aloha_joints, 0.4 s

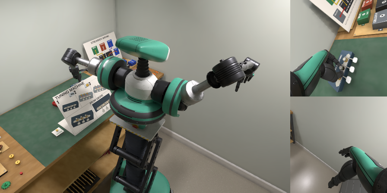R joints 16 147 -28 112 -28 35 163, 390 -450 418, 0 0 -100, 100 0 0, 96, tips 15 -12 123, 21 106 124, 4 106 125, -13 107 122, -28 104 102. L joints 41 99 -95 69 130 -8 -8, 241 762 59, -1 0 -100, -74 -67 1, 6, tips 15 -31 124, 15 -63 126, 7 -42 68, -10 -41 61, -22 -41 55. Torso joints 401. Base. Camera -763 -430 1092, 69 37 -62, 50 -86 5
[0.721, 1.729, -1.657, 1.210, 2.265, -0.147, -0.140, 0.06, 0.015, -0.031, 0.124, 0.015, -0.063, 0.126, 0.007, -0.042, 0.068, -0.010, -0.041, 0.061, -0.022, -0.041, 0.055, 0.271, 2.562, -0.497, 1.958, -0.489, 0.607, 2.852, 1.00, 0.015, -0.012, 0.123, 0.021, 0.106, 0.124, 0.004, 0.106, 0.125, -0.013, 0.107, 0.122, -0.028, 0.104, 0.102, 0.401, 0.000, 0.000, 0.000]

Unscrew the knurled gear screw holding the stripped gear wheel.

[1.071, 1.724, -1.944, 1.149, 2.600, -0.236, -0.643, 0.08, 0.015, -0.031, 0.124, 0.015, -0.064, 0.126, 0.007, -0.043, 0.074, -0.010, -0.039, 0.064, -0.022, -0.040, 0.057, 0.271, 2.562, -0.497, 1.959, -0.489, 0.607, 2.853, 1.00, 0.015, -0.012, 0.123, 0.021, 0.106, 0.124, 0.004, 0.106, 0.125, -0.013, 0.107, 0.122, -0.028, 0.104, 0.102, 0.401, 0.000, 0.000, 0.000]
